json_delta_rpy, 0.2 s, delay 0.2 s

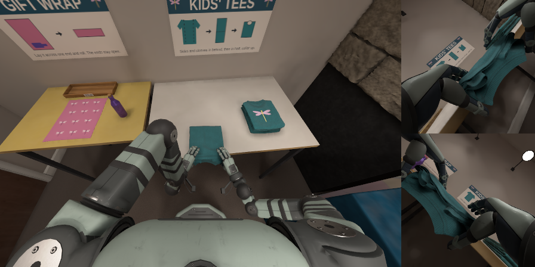R 421 -106 3, 77 36 -52, 47 21 85, 81, tips 12 -10 103, 18 88 104, 3 89 105, -11 89 102. L 422 30 2, 63 -28 -72, -65 31 -69, 81, tips 12 10 103, 18 -89 104, 3 -89 105, -10 -89 102. Base. Head 0 56. Camera 124 -1 676, 56 0 -83, 0 -100 0

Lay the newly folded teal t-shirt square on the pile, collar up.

{"right": {"position": {"x": 4.3, "y": 1.1, "z": 5.2}, "rotation": {"roll": -0.2, "pitch": 0.0, "yaw": 0.0}, "middle": {"middle_x": 0.0, "middle_y": -1.1, "middle_z": 0.0}}, "left": {"position": {"x": 1.9, "y": -0.5, "z": 4.2}, "rotation": {"roll": -0.4, "pitch": 0.2, "yaw": 0.4}, "grip": 0.97, "thumb": {"thumb_x": 0.1, "thumb_y": 5.2, "thumb_z": -1.6}, "index": {"index_x": 0.4, "index_y": -0.7, "index_z": -0.9}, "middle": {"middle_x": 0.0, "middle_y": 1.1, "middle_z": 0.0}, "ring": {"ring_x": 0.0, "ring_y": -2.0, "ring_z": -0.5}}}
